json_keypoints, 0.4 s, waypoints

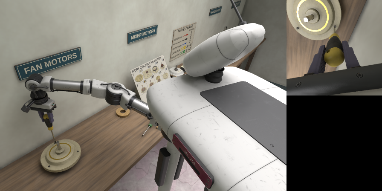R 664 532 229, -1 -2 -100, 58 81 -2, 33. Base. Camera -200 433 919, 73 -38 -57, -43 -90 5
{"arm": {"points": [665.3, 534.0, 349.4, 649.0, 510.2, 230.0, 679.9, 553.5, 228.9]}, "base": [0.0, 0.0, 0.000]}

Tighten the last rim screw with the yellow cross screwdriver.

{"arm": {"points": [663.8, 533.3, 347.8, 667.4, 510.5, 228.0, 660.8, 553.6, 227.6]}, "base": [0.2, -0.3, 0.000]}
